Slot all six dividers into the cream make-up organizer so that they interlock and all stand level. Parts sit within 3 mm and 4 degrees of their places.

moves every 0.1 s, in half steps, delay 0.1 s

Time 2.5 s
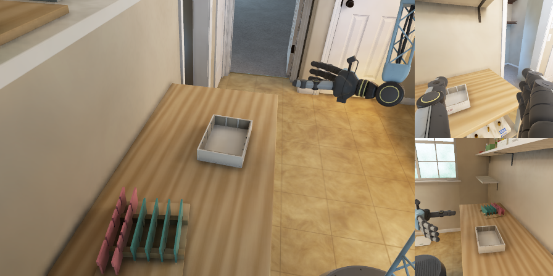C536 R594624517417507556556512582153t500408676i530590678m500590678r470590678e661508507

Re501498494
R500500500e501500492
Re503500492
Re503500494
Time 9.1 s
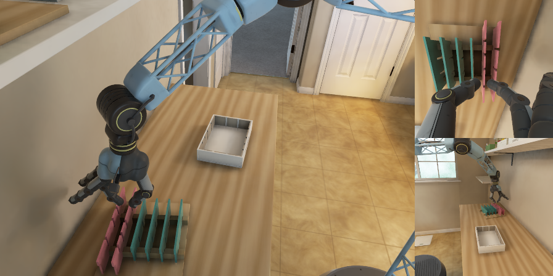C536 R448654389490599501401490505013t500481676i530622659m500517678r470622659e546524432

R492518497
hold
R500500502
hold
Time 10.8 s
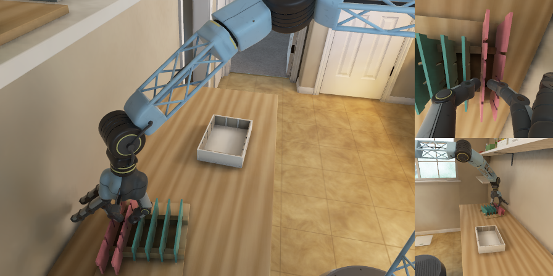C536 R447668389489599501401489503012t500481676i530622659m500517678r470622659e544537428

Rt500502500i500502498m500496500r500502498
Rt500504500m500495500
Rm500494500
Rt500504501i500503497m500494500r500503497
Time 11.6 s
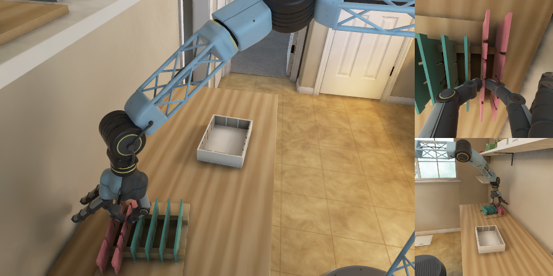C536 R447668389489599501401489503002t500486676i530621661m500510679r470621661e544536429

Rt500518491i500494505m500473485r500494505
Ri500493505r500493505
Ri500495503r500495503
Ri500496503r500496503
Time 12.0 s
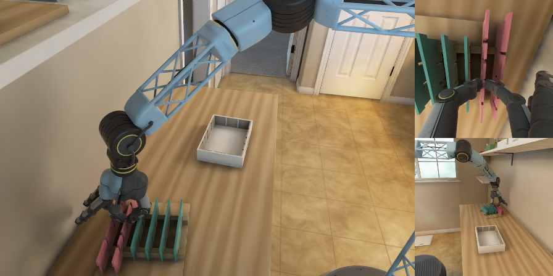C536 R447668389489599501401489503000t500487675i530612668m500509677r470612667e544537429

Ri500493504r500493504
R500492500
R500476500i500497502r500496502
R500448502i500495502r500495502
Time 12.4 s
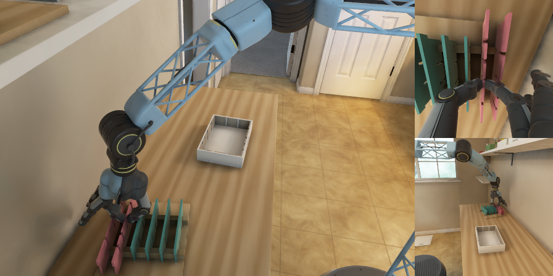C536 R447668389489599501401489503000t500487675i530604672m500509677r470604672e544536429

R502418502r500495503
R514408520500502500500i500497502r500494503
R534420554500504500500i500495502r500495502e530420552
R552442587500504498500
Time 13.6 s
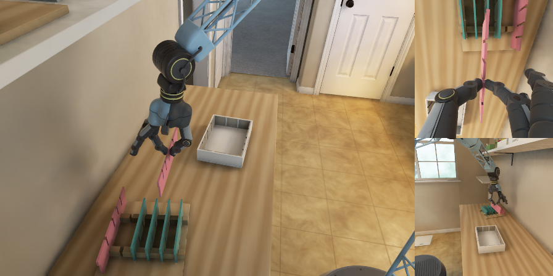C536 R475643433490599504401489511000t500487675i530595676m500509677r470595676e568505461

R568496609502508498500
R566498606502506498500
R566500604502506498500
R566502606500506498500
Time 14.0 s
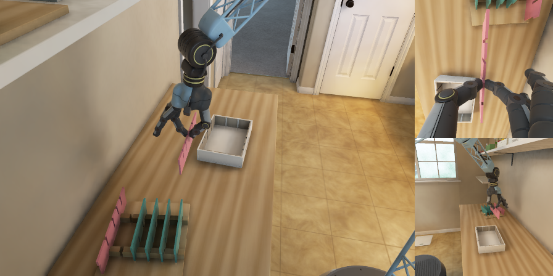C536 R489642455490599505402490516000t500487675i530595676m500509677r470595676e581500472

R566504606500506498500
R566506608502506498500
R566510606502506498500
R565514602502506498500
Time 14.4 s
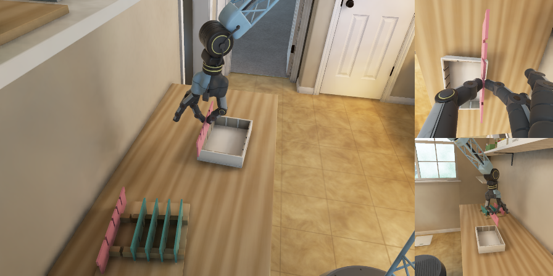C536 R502643477492599507402490520000t500487675i530595676m500509677r470595676e594499482

R561518598502506498500e549508532
R551526584502506498500e535512524
R537534561
R522540535
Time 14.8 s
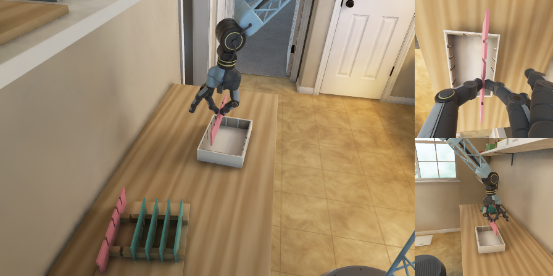C536 R514647496493599508403491524000t500487675i530595676m500509677r470595676e605500489

R508534515
R502522502
hold
R500502498
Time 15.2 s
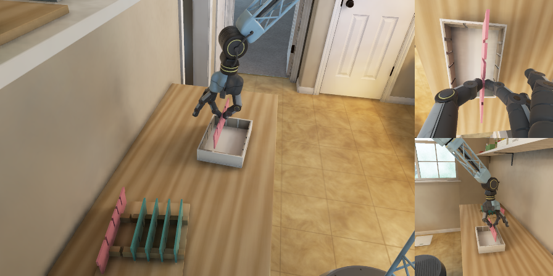C536 R516654499493599508403491524000t500487675i530595676m500509677r470595676e606505491

hold
hold
R498500500
R496502500500500504500
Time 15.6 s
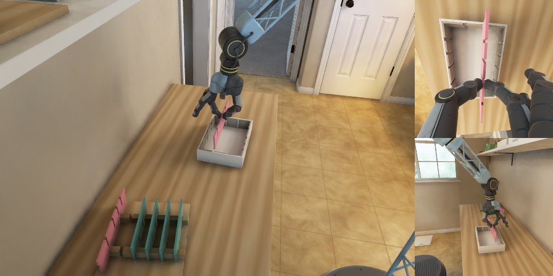C536 R516654499493599508403491524000t500487675i530595676m500509677r470595676e605506491

R496504502
R498506502
R500504500
R500504498
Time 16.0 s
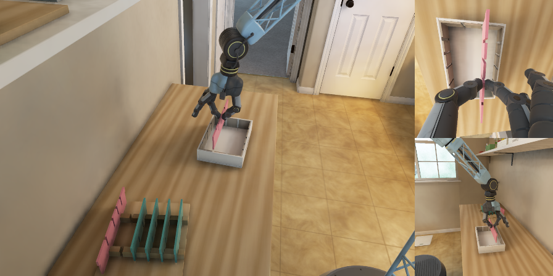C536 R515655499491599508403490524000t500487675i530595676m500509677r470595676e606506492

R500504498
R500506500
R500508500
R500508500
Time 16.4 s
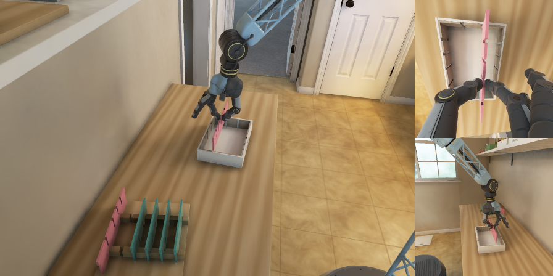C536 R515656499491599508403490524000t500487675i530595676m500509677r470595676e605507492

R500508498
R500508498
R500506496
R500504496498500502500
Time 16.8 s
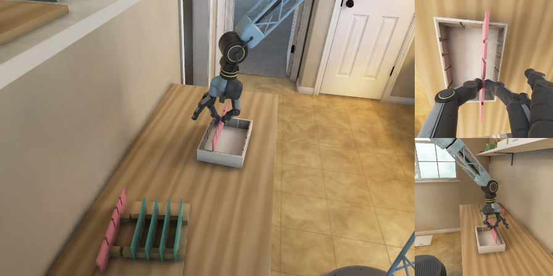C536 R515658499491599508403490524000t500487675i530595676m500509677r470595676e605509492

R500504498
R502506502496500502500
R500506502496500502500
R500508502494502501500
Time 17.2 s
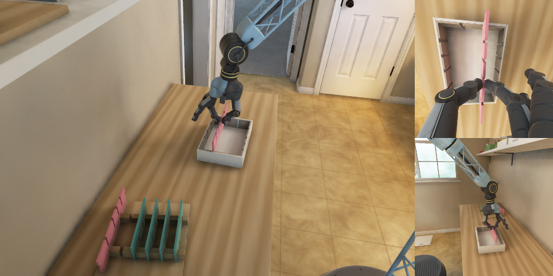C536 R515659499491599506404489524000t500487675i530595676m500509677r470595676e606510493

R500508502
R502510504496500502500
R500510502
R502512502
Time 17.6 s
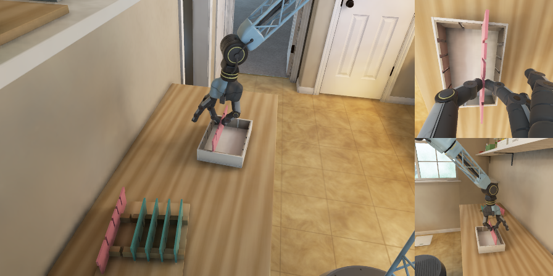C536 R515661499490599503404489525000t500487675i530595676m500509677r470595676e608513494

R500512500
R500512500
R500512500
R502512500
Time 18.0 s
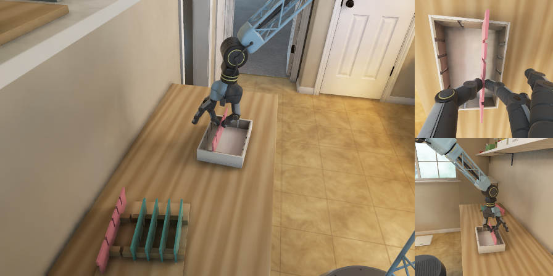C536 R515664499490599502404489525000t500487675i530595676m500509677r470595676e608516495

R500512500
R500510500
R500510500
R500510500
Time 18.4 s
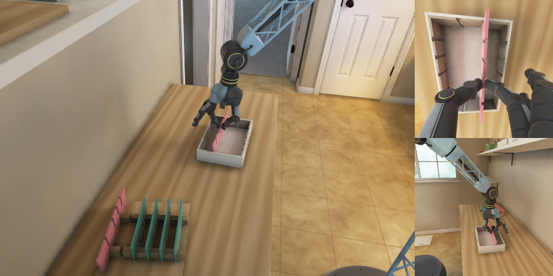C536 R515666499490599502404489525000t500487675i530595676m500509677r470595676e607518495

R500512500
R500512498
R500510498
hold
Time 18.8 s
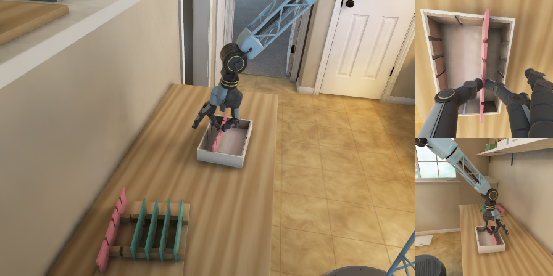C536 R515669499490599502404489525000t500487675i530595676m500509677r470595676e606519495

hold
R500500500
hold
Rt500512495m500483492
Rt500503499m500496499
Rt500499500m500501500
hold
Rt500499500
Rm500500499
Rt500496500m500503500
Rm500504500
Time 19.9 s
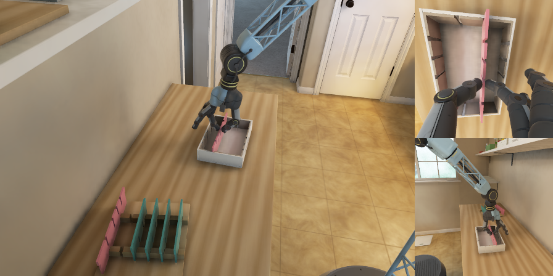C536 R515669499490599502404489525003t500485675i530595676m500511678r470595676e606520495

Rm500503500
Ri500514492m500503500r500514492
R500494500i500517491r500517491
R500482500i500517490r500517490
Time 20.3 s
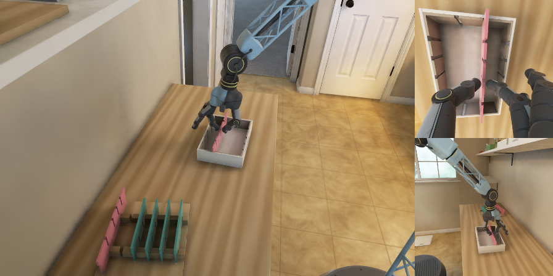C536 R515669499490599502404489525010t500481675i530598675m500515678r470598675e606520495

R496466496500504500500i500516489m500501500r500514490
R488452479500516500500i500512490r500513490
R475448459500528498500i500509492e467446472
R461458441498540498500i500504496r500506495e445446457
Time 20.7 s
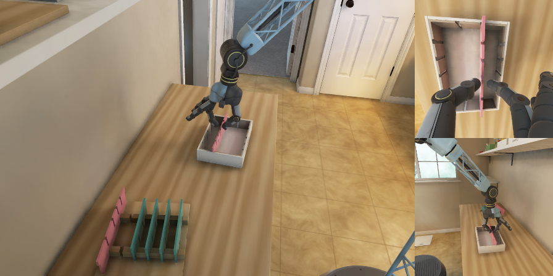C536 R514663498489599503405489529012t500481675i530621661m500516678r470618662e606515494

R452474428498550498500i500503497e431460450
R451484424498554498500i500503497
R449488424500554498500
R451490424500554498500i500506494
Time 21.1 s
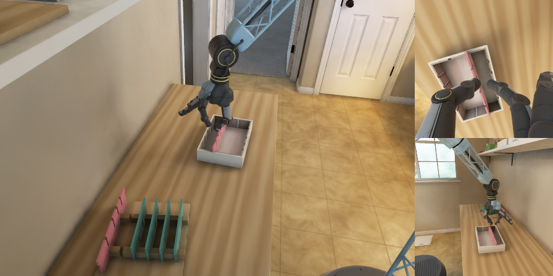C536 R506657485492600505419490558012t500481675i530618663m500516678r470624657e594506485

R449490424500554500500
R451492424498554500500
R450494426498554500500
R451494424500554500500
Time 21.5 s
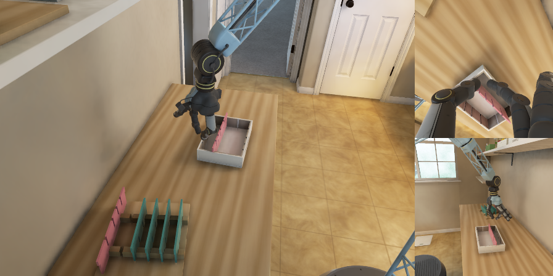C536 R495655469495600507447491585012t500481675i530619662m500516678r470624657e580503473

R449496424500554500500e437496432
R451496424500554500500e439502433
R450496426498554500500e445506435
R450498426498554500500
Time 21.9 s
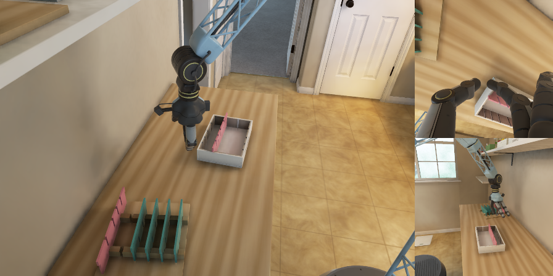C536 R485654454498600508483491598012t500481675i530619662m500516678r470624657e567503460

R448496426500554500500
R451500424500554500500
R451500424500554500500
R452502426498554500500
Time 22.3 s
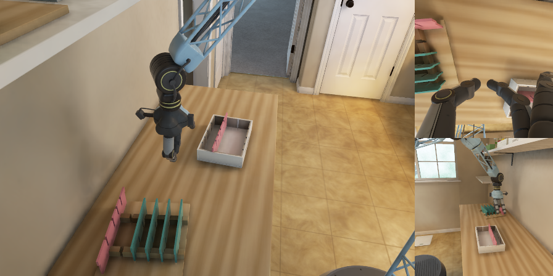C536 R475654439501600508522492597012t500481675i530619662m500516678r470624657e557505447

R448500426498554500500
R450500426500554502500
R451502424500554502500e462522429
R450502426500554502500
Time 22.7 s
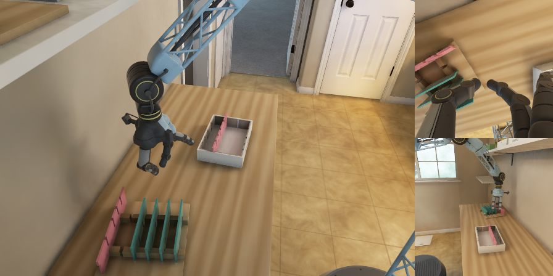C536 R465654424504600506558493581012t500481675i530619662m500516678r470624657e549510435

R448502426500554500500
R450506426500554500500
R450508426500554502500e474546445
R450508426500554502500e480550449
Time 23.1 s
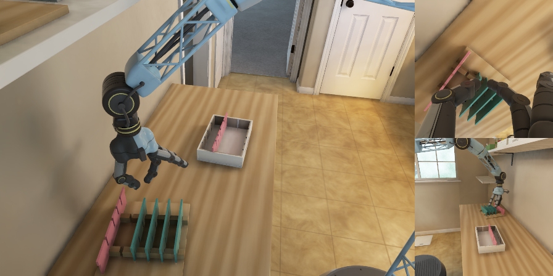C536 R454655408506600504584493553012t500481675i530619662m500516678r470624657e542517421

R452508428500552502500e481558456
R456510430500550502500e483558456
R459512437500546502500
R466514448500538502500
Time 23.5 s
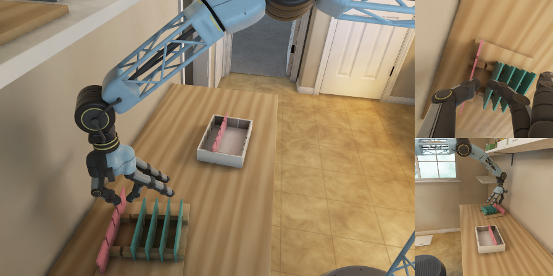C536 R444656393506600502598494519012t500481675i530619662m500516678r470624657e538528411

R474518461500528502500
R484518478500516502500
R493518491500506500500e498532500
Re503522508
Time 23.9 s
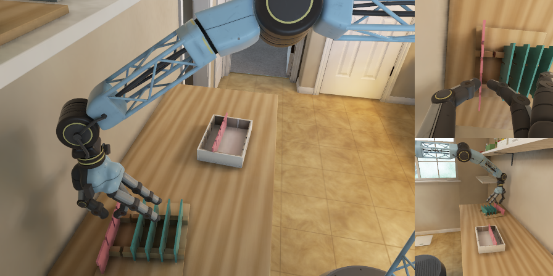C536 R439660385506600501600494497012t500481675i530619662m500516678r470624657e536538402

R500504500500500500500
hold
hold
hold
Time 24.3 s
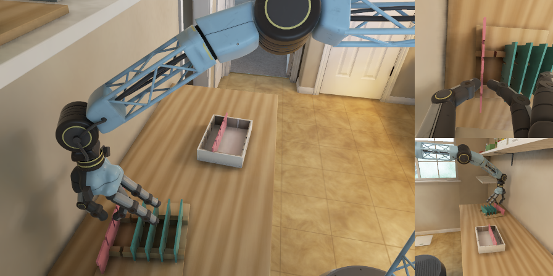C536 R439661384506600501600494496012t500481675i530619662m500516678r470624657e537541403

hold
R500498502
hold
hold
hold
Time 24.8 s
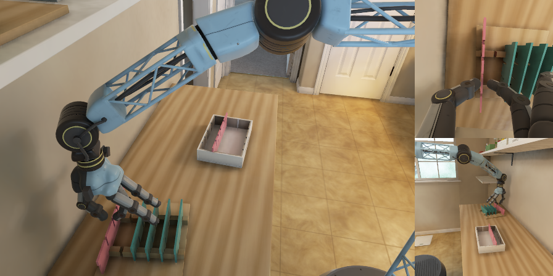C536 R438661385506600501600494497012t500481675i530619662m500516678r470624657e537540403

R498504498500500502500
R494508497498500504500
R496514500
R498516500
R500522498
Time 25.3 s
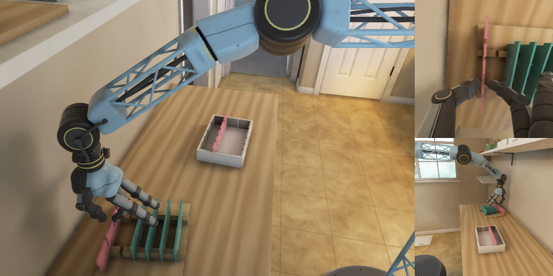C536 R438662384504600500600496497012t500481675i530619662m500516678r470624657e537542403

R500526498
R502526500
R500516502
R500508502
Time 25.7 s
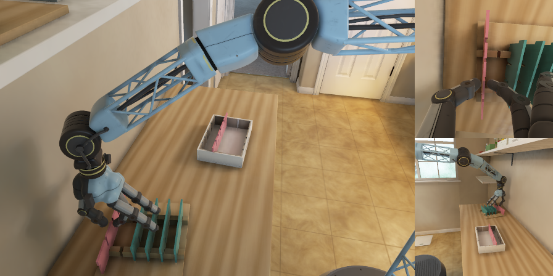C536 R438667384504600500600496497012t500481675i530619662m500516678r470624657e537546402

hold
hold
hold
Rt500501500m500499500
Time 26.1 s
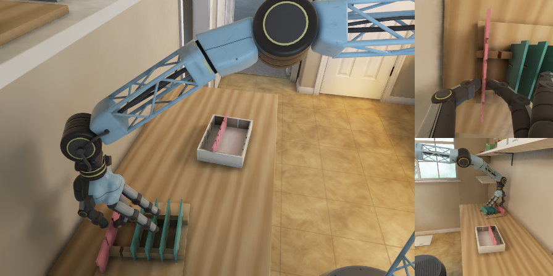C536 R438668384504600500600496497012t500481675i530619662m500516678r470624657e537547402

Rt500504500m500496500
hold
Rt500504500m500496500
Rt500504500m500496500
Rt500504500m500496500
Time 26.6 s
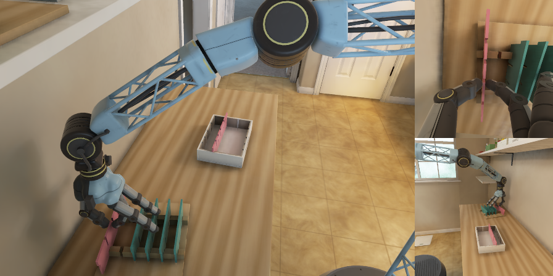C536 R438668384504600500600496497004t500485675i530619662m500512678r470624657e537547402

Rt500499500m500499500
Rt500505497i500504496m500489495r500497503
Rt500512494i500501500m500479489r500494505
Rt500518491i500497503m500473485r500493506
Rt500517492i500494505m500475486r500492506
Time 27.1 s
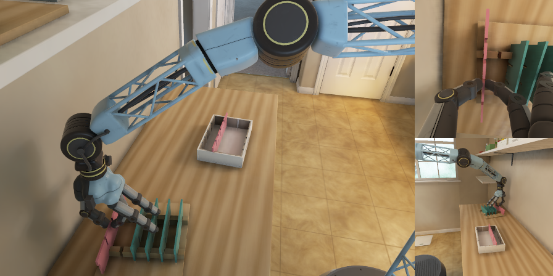C536 R438668384504600500600496497000t500487675i530618663m500510677r470622659e537547402

Ri500492506m500475487r500492506
Rr500492506
Ri500496503r500492505
Ri500497502r500492505
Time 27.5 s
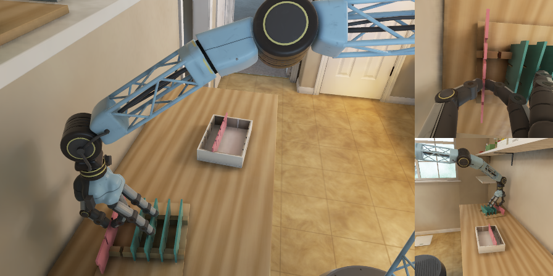C536 R438668384504600500600496497000t500487674i530611668m500510677r470612667e537547402

R500500500r500492505
R500486500r500492505
R500466500
R500436500i500498501r500492504
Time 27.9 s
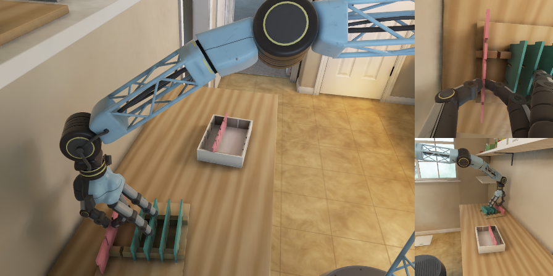C536 R438667384505600500600495497000t500488674i530609670m500510677r470606671e537547402

R504412504500496500500
R519414526500480500500i500497501r500495502
R540436551500462498500i500496502r500496502e520410567
R554460569498450498500i500495503e525422577
